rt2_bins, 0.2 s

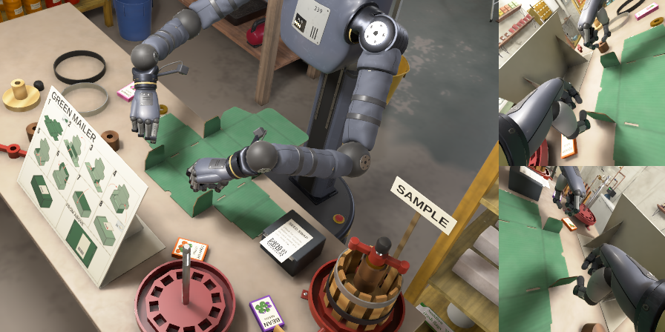R 633 -19 104, 9 15 -99, 50 85 17, 7, tips 18 31 106, 18 63 108, 6 43 74, -10 40 66, -21 39 59. L 614 200 103, 11 -14 -98, -63 75 -17, 7, tips 18 -31 106, 18 -63 108, 7 -44 74, -9 -40 66, -22 -39 59. Base. Camera 1146 917 1140, -47 -50 -73, -79 61 10

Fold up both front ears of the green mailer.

0 128 128 127 126 128 131 234 128 126 128 128 129 128 128 128 128 128 128 128 128 128 128 128 128 128 129 128 125 234 128 130 128 128 127 128 128 128 128 128 128 128 128 128 128 128 128 128
